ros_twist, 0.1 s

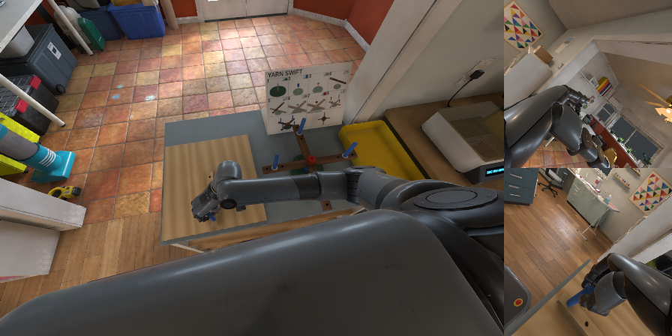R 310 96 115, 0 1 -100, -22 98 1, 10, tips 17 34 123, 25 60 124, 6 60 124, -13 40 64. L 437 460 772, 99 -13 1, -13 -96 -24, 96, tips 17 13 122, 29 -106 123, 6 -107 125, -18 -107 121. Base. Head -13 62. Camera 113 -15 777, 46 -11 -88, -23 -97 0

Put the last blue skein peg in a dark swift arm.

right_twist: {linear: {x: 0.008, y: -0.001, z: 0.063}, angular: {x: 0.00, y: 0.01, z: 0.09}}
right_gripper: {position: 0.000}
right_thumb: {thumb_x: 0.000, thumb_y: 0.000, thumb_z: 0.000}
right_index: {index_x: 0.000, index_y: 0.000, index_z: 0.000}
right_middle: {middle_x: 0.000, middle_y: 0.000, middle_z: 0.000}
right_ring: {ring_x: 0.000, ring_y: 0.000, ring_z: 0.000}
left_twist: {linear: {x: 0.000, y: 0.000, z: 0.000}, angular: {x: 0.00, y: 0.00, z: 0.00}}
left_gripper: {position: 0.096}
left_thumb: {thumb_x: 0.000, thumb_y: 0.000, thumb_z: 0.000}
left_index: {index_x: 0.000, index_y: 0.000, index_z: 0.000}
left_middle: {middle_x: 0.000, middle_y: 0.000, middle_z: 0.000}
left_ring: {ring_x: 0.000, ring_y: 0.000, ring_z: 0.000}
cmd_vel: {linear: {x: 0.000, y: 0.000}, angular: {z: 0.00}}
head: {pan: 0.00, tilt: 0.00}
